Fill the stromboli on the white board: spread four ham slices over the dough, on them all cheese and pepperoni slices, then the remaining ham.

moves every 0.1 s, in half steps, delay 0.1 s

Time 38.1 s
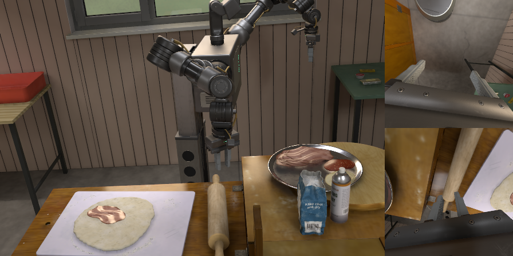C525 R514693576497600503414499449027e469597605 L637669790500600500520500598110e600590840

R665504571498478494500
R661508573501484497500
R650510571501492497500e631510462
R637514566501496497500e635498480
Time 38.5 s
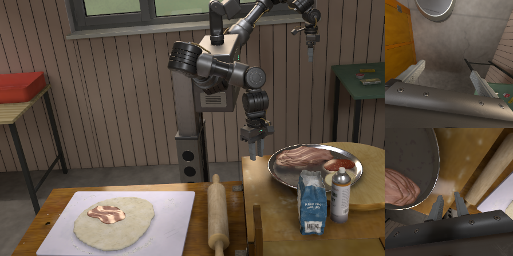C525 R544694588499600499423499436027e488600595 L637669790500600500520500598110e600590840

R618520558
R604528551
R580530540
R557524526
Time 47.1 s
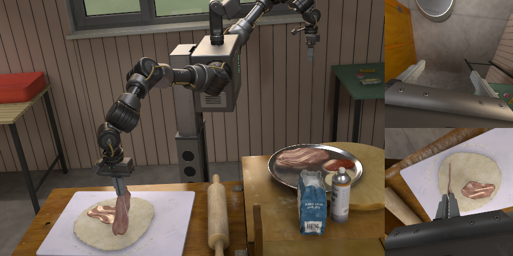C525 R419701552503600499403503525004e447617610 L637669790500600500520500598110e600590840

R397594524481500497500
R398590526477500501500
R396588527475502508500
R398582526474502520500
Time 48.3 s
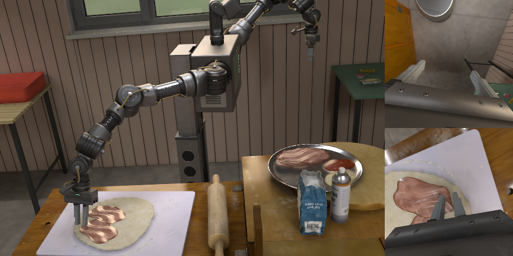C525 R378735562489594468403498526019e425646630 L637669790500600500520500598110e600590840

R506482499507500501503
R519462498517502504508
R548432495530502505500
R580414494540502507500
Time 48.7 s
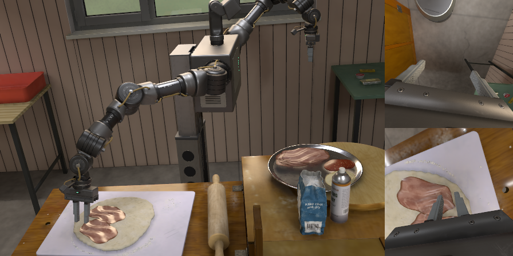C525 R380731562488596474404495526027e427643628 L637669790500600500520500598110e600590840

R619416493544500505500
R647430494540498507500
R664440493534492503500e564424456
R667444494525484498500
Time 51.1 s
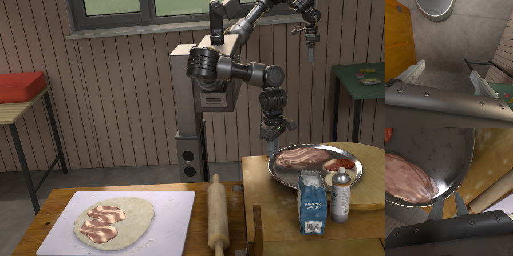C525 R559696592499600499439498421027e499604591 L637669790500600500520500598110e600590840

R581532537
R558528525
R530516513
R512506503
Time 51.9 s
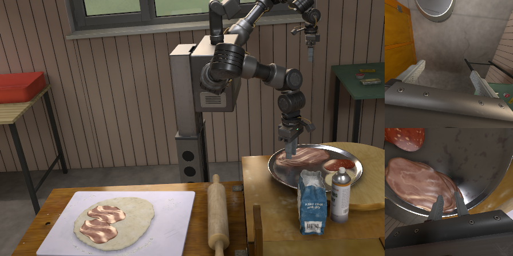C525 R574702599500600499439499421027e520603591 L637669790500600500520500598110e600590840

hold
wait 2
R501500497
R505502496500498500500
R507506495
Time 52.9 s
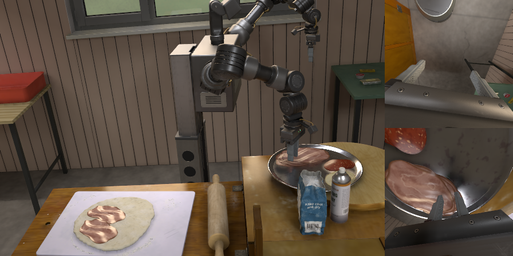C525 R576703598500600500441500419027e521604591 L637669790500600500520500598110e600590840

R503510497
R502510499
R500512500
R500512500
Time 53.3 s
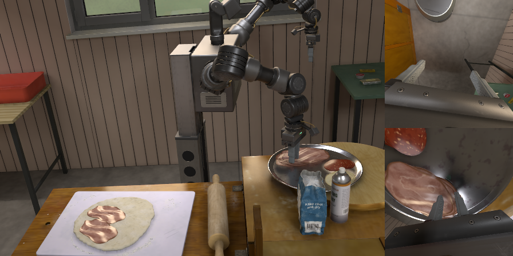C525 R576705597500600500442500419027e522605591 L637669790500600500520500598110e600590840

R500512500
R500512500
R500500500
hold
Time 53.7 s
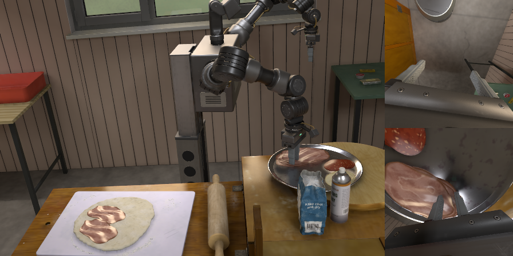C525 R576706597500600500442500419026e523605590 L637669790500600500520500598110e600590840

hold
hold
R498500501
hold
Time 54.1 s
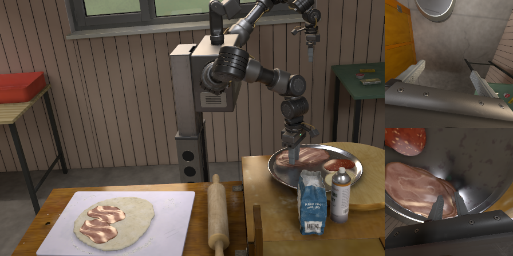C525 R576706597500600500442500419027e523605590 L637669790500600500520500598110e600590840

hold
R500502500
R501504502
R505504507
R507504512500500500473
hold
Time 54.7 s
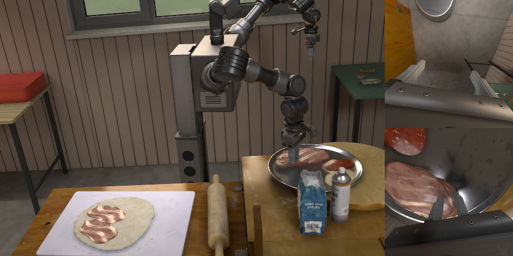C525 R577706598500600500442500419026e523605590 L637669790500600500520500598110e600590840

R504502505
hold
hold
hold
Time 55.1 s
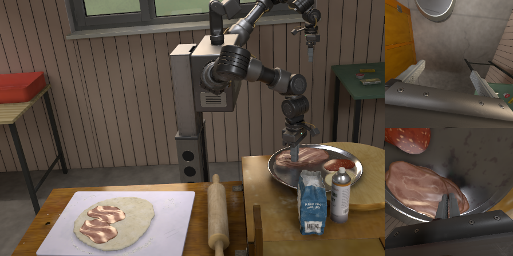C525 R578706599500600501442501419002e524605591 L637669790500600500520500598110e600590840

hold
R499492498
R500480500
R504458505
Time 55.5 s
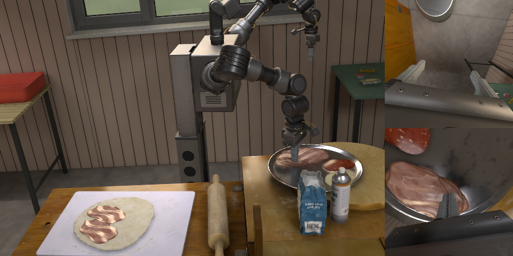C525 R577706599500600500442501419001e524605591 L637669790500600500520500598110e600590840

R507448510
R507458510
hold
hold
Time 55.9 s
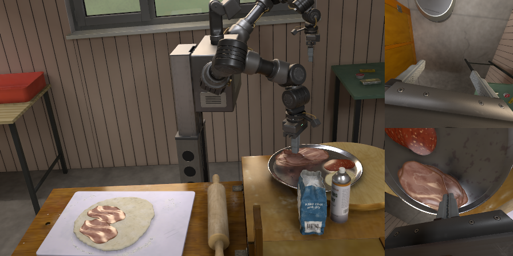C525 R578698600500600500442500419001e523600593 L637669790500600500520500598110e600590840

hold
hold
hold
hold
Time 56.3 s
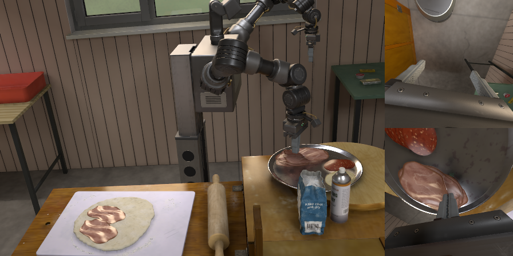C525 R578698600500600500442500419001e523600593 L637669790500600500520500598110e600590840

R499498503
hold
hold
R498498501
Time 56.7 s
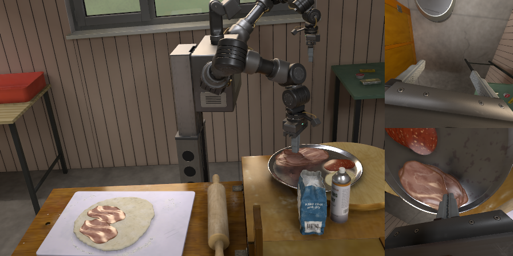C525 R578698600500600500442500419001e523600593 L637669790500600500520500598110e600590840

R497482499
R495458498
R491416493
R482382488
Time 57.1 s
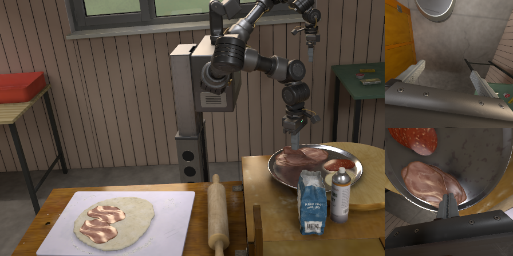C525 R578693600500600500442501419001e521598594 L637669790500600500520500598110e600590840

R466364477
R446370464
R411406440499508503500e416454538
R382448417499520503500e401474529
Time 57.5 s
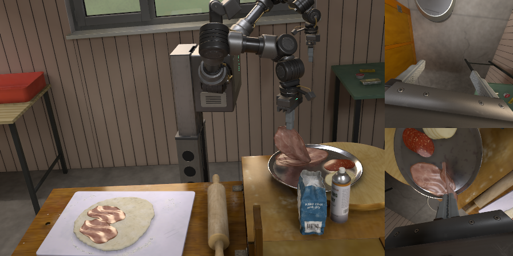C525 R570669595501600500442501419001e510588600 L637669790500600500520500598110e600590840

R358492406499536503500e392492522
R346518409500550500500e388516513
R340532420499562503500e394512521
R341536437499568503500e399516523
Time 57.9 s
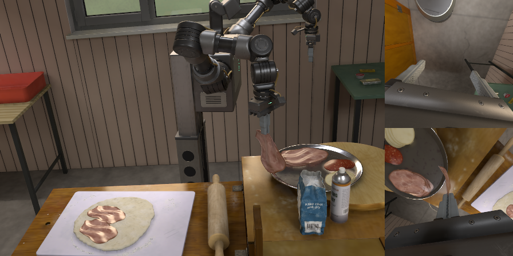C525 R544667578501600500423501436001e490586605 L637669790500600500520500598110e600590840

R341538452499572503500e401520527
R343542469499572503500
R338546482500572504500
R332548493501572506500
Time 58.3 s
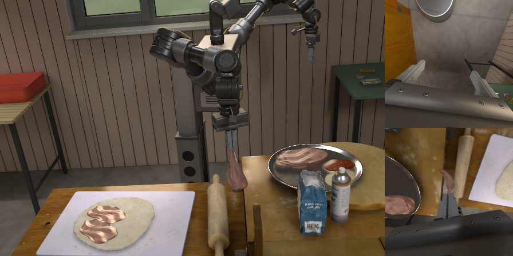C525 R515674570501600500403501477001e470591609 L637669790500600500520500598110e600590840

R327554506500566511500
R326556520502556519500
R328558534506540524500
R333558542508524523500
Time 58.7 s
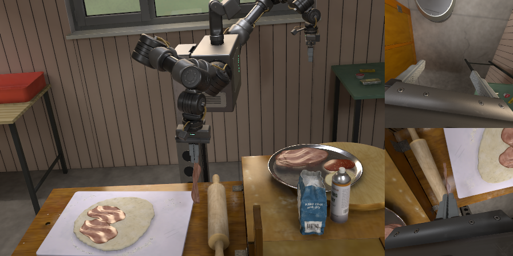C525 R482684571494600503402494517001e454596617 L637669790500600500520500598110e600590840

R336564548505512517500
R345568549503504512500
R374568541
R406562529498500505500e482504523
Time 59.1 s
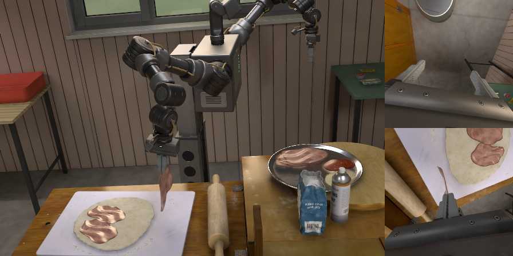C525 R452697580485599507404484524001e444600625 L637669790500600500520500598110e600590840

R430558519495500504500e506484508
R430562519495500504500e502492504
R420574521e482524503
R406588525496500502500e483532492
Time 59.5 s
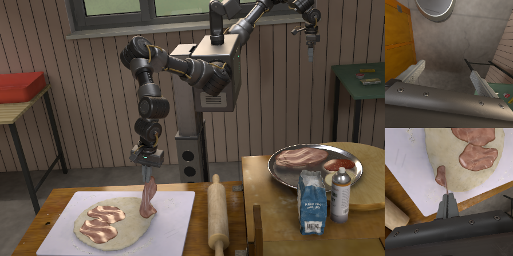C525 R438709584484598505405483524001e441600628 L637669790500600500520500598110e600590840

R398594526498500501500e498530475
R396588527e495538474
R400578525503500501500e477558488
R412564522e468564501
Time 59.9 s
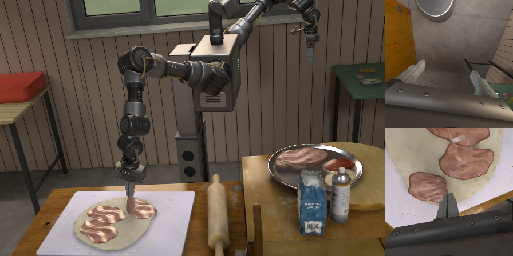C525 R418727589484599505405483525001e439607625 L637669790500600500520500598110e600590840

R432546518e474550505
R453528513500500500517
R479512507
hold
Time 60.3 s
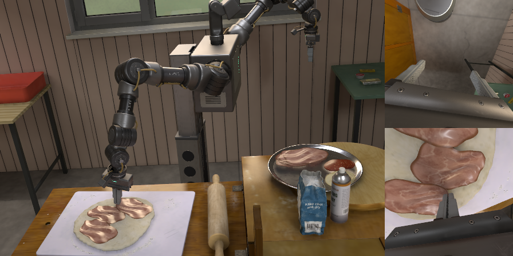C525 R406735593484599506404483524004e434617625 L637669790500600500520500598110e600590840

hold
R502498499
hold
hold
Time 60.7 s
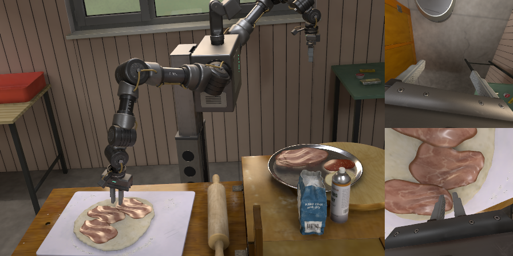C525 R406735593484598506405483524018e434618625 L637669790500600500520500598110e600590840

hold
hold
hold
hold
R506484498502500504503
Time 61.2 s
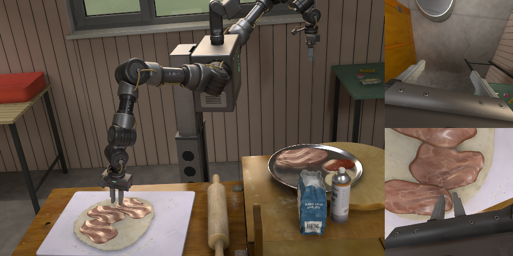C525 R406735593484598506405483524018e434618625 L637669790500600500520500598110e600590840

R515464494502500510508
R541436485503500516500
R568418476504498520500
R603416461503496512500
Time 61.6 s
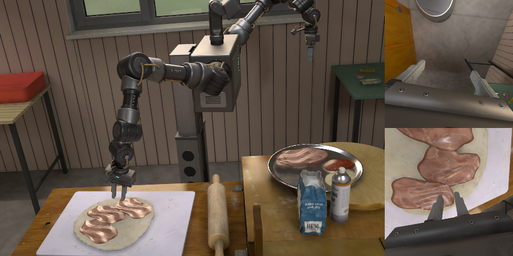C525 R411727591477597507406476524026e438612623 L637669790500600500520500598110e600590840

R629428450501492502500
R643438444501484487500
R648442444504474479500e548458486
R651444447512466473500e549468482
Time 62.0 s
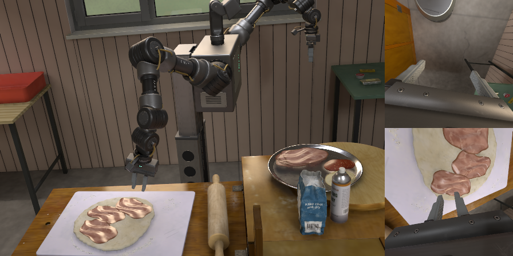C525 R435713581477597506404476517026e451599618 L637669790500600500520500598110e600590840

R654448452518460475500
R658452459520452476500
R663456465518446477500
R666460475516442480500
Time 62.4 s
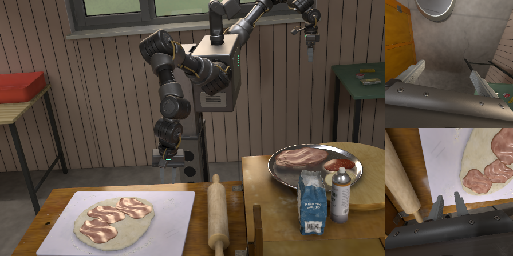C525 R464703573489599513401490487026e462593613 L637669790500600500520500598110e600590840

R666464486510440483500
R669468498503440486500
R668472507496440486500
R667478516490442487500
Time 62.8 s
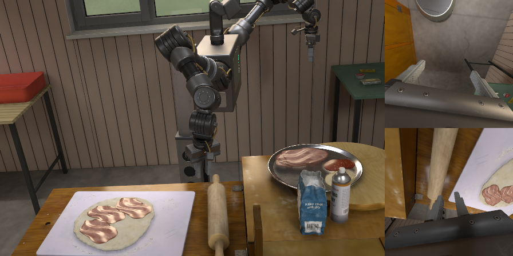C525 R496696571493599514413501450026e476589608 L637669790500600500520500598110e600590840

R667484525483444485500
R667490536483450485500
R662494544486456488500
R662500553492464492500
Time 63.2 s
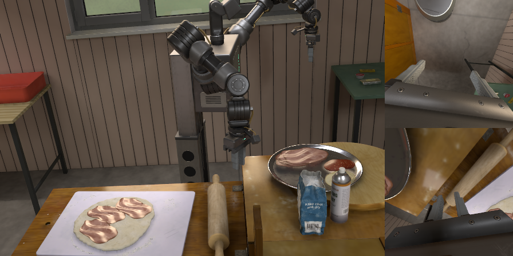C525 R527694576497600503436501423026e487586606 L637669790500600500520500598110e600590840

R659504558496472495500
R646510557498484496500
R630516556498492496500
R612526548e603512493
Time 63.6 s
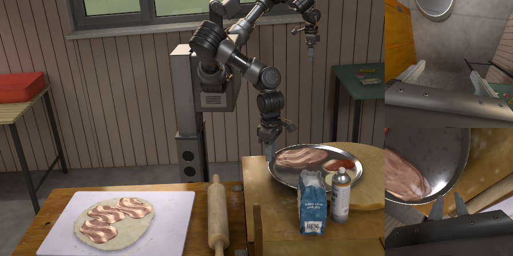C525 R556695587499600500450499413026e505587602 L637669790500600500520500598110e600590840

R594534543
R572534530
R551528522
R528516510
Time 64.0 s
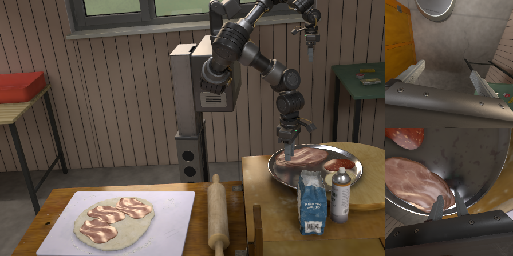C525 R573701595499600500451499413026e524590601 L637669790500600500520500598110e600590840

hold
hold
hold
hold
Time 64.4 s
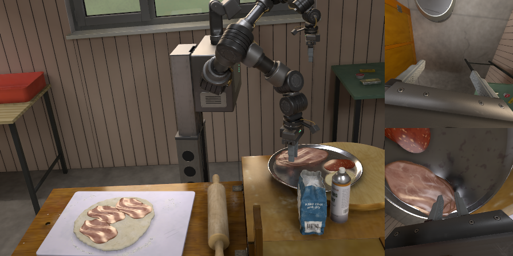C525 R575702596500600500451500413026e527591600 L637669790500600500520500598110e600590840

hold
hold
R501500497
hold
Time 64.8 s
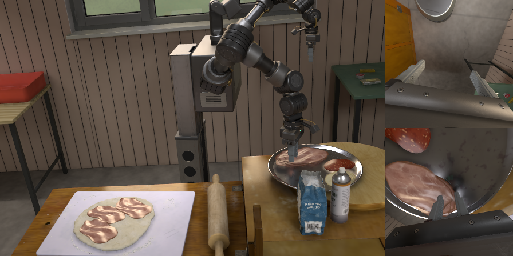C525 R575703595500600500451500413026e527591600 L637669790500600500520500598110e600590840

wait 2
R502500499
R503502497502498499500
R507506495
R507508495504498498500
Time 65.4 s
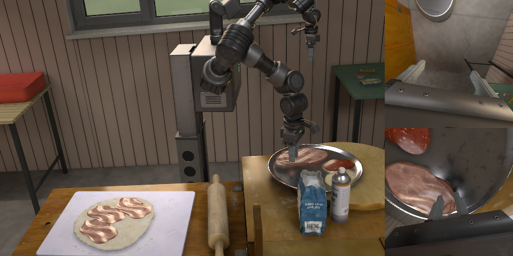C525 R576703595500600500451500413026e527591600 L637669790500600500520500598110e600590840

R509508496
R509508496502498499500
R506508498502498499500
R502510499
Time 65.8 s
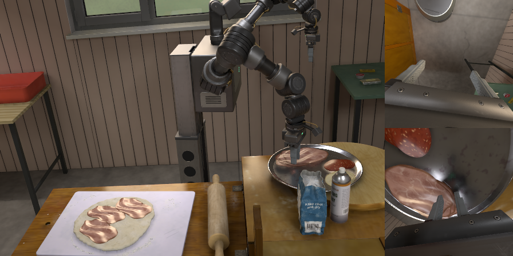C525 R577704594501600502452502412026e529593599 L637669790500600500520500598110e600590840

R500512500
R500512500
R502512499
R502512499
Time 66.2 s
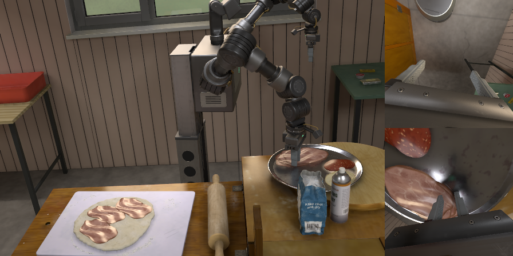C525 R577706594501600502453503412026e529594598 L637669790500600500520500598110e600590840

R500500500
hold
hold
hold
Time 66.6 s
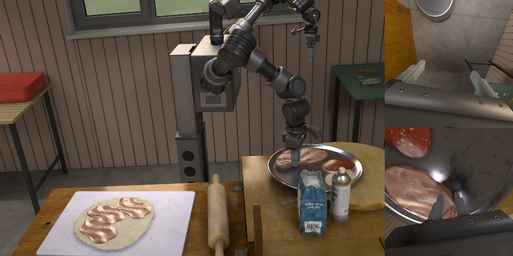C525 R577707594501600502453503412026e529595598 L637669790500600500520500598110e600590840

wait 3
R500502500
R500504500
R503504507
R507504512500500500473
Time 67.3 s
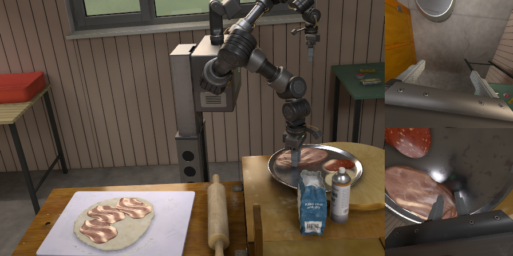C525 R578707594501600502453503412026e529595598 L637669790500600500520500598110e600590840

hold
hold
hold
R498504501
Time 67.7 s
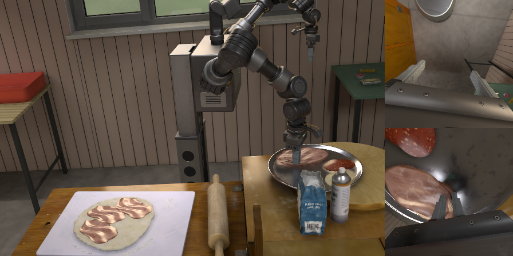C525 R579707596501600502453503412008e530595598 L637669790500600500520500598110e600590840

hold
R497502499
R499494498
R500482500
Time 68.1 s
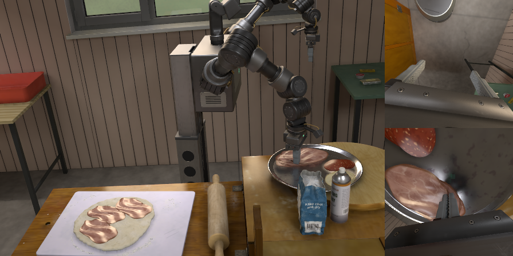C525 R579707596502600502453503412003e530595598 L637669790500600500520500598110e600590840

R502462506
R505448513e485474515
R505458511e487482510
R502478506e494494502
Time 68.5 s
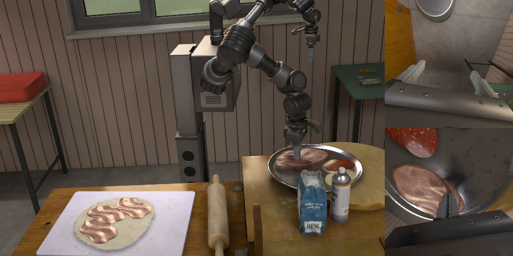C525 R579701596501600502453503412003e528591600 L637669790500600500520500598110e600590840

hold
hold
hold
hold
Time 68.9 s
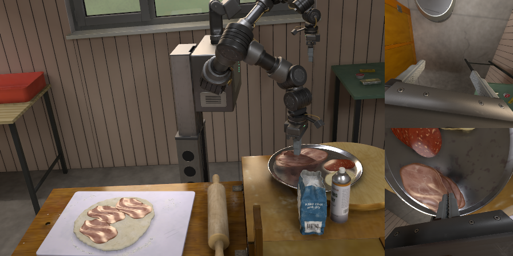C525 R579698597501600502453503412003e527590601 L637669790500600500520500598110e600590840

hold
R497498503
R499500503
hold
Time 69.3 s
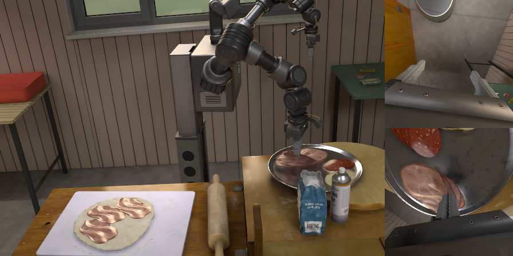C525 R579698597501600502453503412003e527590601 L637669790500600500520500598110e600590840

hold
hold
R497482499
R495458498498500501500e478488505
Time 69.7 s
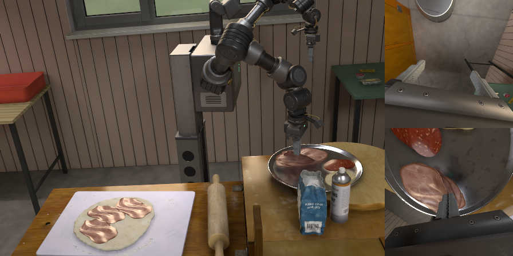C525 R579698597501600502453503412003e527590601 L637669790500600500520500598110e600590840

R490418496496500502500e460476513
R483388492497500503500e445472515
R468370481e435462526
R450372469e426470520
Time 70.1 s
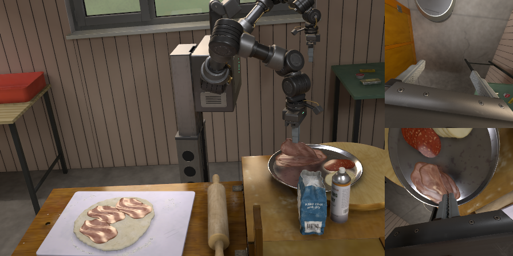C525 R577682596501600501453501412003e520586602 L637669790500600500520500598110e600590840

R415400449499508503500e410484512
R385438429499516503500e399500504
R362482415499532503500e395510503
R352510413501546502500e394520501
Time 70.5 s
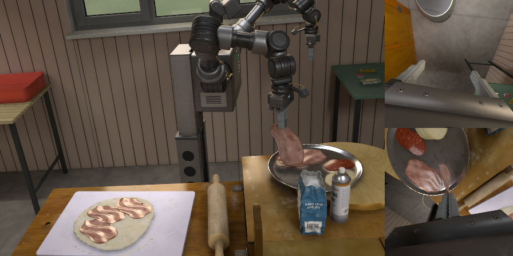C525 R560665586500600500447500415003e503583605 L637669790500600500520500598110e600590840

R349528421501560502500e396528501
R353532430499566503500e410518512
R358532441499570503500e421514518
R360530446499572503500e425518519
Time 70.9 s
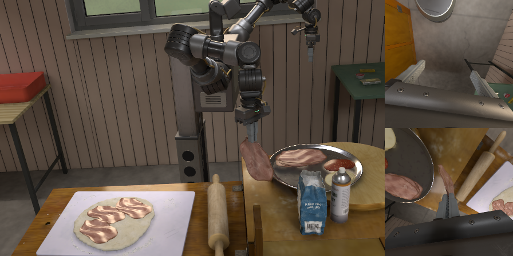C525 R533669571500600501419501441003e484587605 L637669790500600500520500598110e600590840

R363534454499572503500e426526514
R360538457499570503500
R351542461499570503500
R342544465499566503500
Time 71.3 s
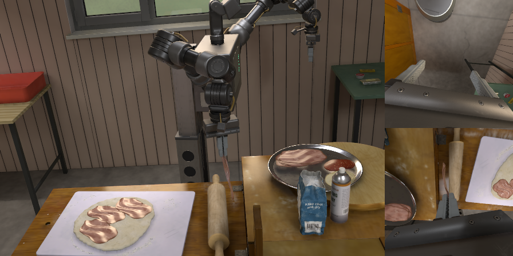C525 R507676562501600501401501484003e469592609 L637669790500600500520500598110e600590840

R336548472499560503500
R330552479499550503500
R331554485499532503500
R329558490499518503500
